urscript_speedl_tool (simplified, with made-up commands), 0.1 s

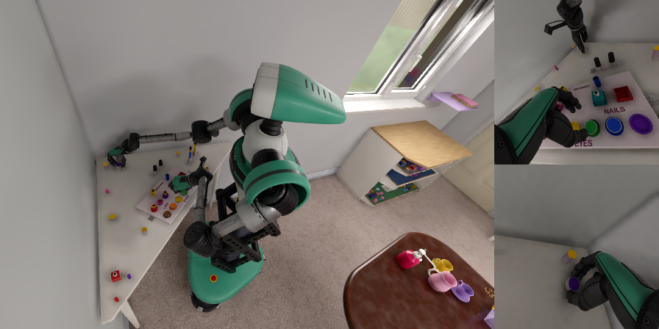R -483 1002 844, 0 100 0, -98 0 18, 28, tips 15 24 124, 24 68 125, 7 66 125, -9 40 66, -22 39 59. L -124 955 705, -1 99 16, 100 1 -1, 41, tips 15 -19 125, 24 -75 126, 6 -76 125, -10 -40 65, -21 -39 59. Base. Camera 1019, 16 70 70, 97 -23 0

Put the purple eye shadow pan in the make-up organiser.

right: speedl(in_tool([-0.002, -0.001, -0.006, 0.00, 0.00, 0.00]), a=5)
right: rq_move(199)
right: set_thumb([0.000, -0.016, 0.001])
right: set_index([0.000, -0.012, 0.000])
right: set_middle([0.000, 0.017, 0.001])
right: set_ring([0.000, 0.000, 0.000])
right: set_little([0.000, 0.000, 0.000])
left: speedl(in_tool([-0.114, -0.180, -0.067, -0.01, -0.12, 0.11]), a=5)
left: rq_move(145)
left: set_thumb([-0.004, -0.006, -0.009])
left: set_index([0.000, 0.000, 0.000])
left: set_middle([0.000, 0.000, 0.000])
left: set_ring([0.000, 0.000, 0.000])
left: set_little([0.000, 0.000, 0.000])
set_base([0.000, 0.000, 0.00])
